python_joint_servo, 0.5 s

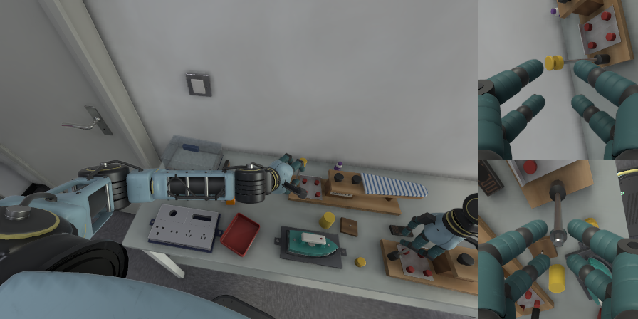R joints 42 57 -56 84 71 -77 -149, 484 -348 962, 1 8 -100, -98 18 1, 16, tips 18 -17 131, 19 16 131, -19 16 131, -19 -16 131. L joints 37 37 -70 115 4 -56 68, 512 20 1055, 74 -36 -57, -59 7 -80, 25, tips 19 21 131, 19 -21 131, -19 -21 131, -19 21 131. Torso joints 876. Base. Head 23 52. Camera 123 28 1569, 57 24 -79, 39 -92 0
right.servo_j([0.734, 0.994, -0.978, 1.473, 1.240, -1.350, -2.596])
right.gripper.move(0.016)
right.move_thumb(0.018, -0.017, 0.131)
right.move_index(0.019, 0.016, 0.131)
right.move_middle(-0.019, 0.016, 0.131)
right.move_ring(-0.019, -0.016, 0.131)
left.servo_j([0.650, 0.642, -1.215, 2.013, 0.073, -0.970, 1.180])
left.gripper.move(0.025)
left.move_thumb(0.019, 0.021, 0.131)
left.move_index(0.019, -0.021, 0.131)
left.move_middle(-0.019, -0.021, 0.131)
left.move_ring(-0.019, 0.021, 0.131)
torso.move(0.876)
base.move(0.000, 0.000, 0.000)
head.move(0.401, 0.902)

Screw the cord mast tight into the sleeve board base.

right.servo_j([0.729, 1.001, -0.975, 1.480, 1.242, -1.340, -2.597])
right.gripper.move(0.002)
right.move_thumb(0.019, -0.008, 0.131)
right.move_index(0.019, 0.009, 0.131)
right.move_middle(-0.019, 0.007, 0.131)
right.move_ring(-0.019, -0.007, 0.131)
left.gripper.move(0.026)
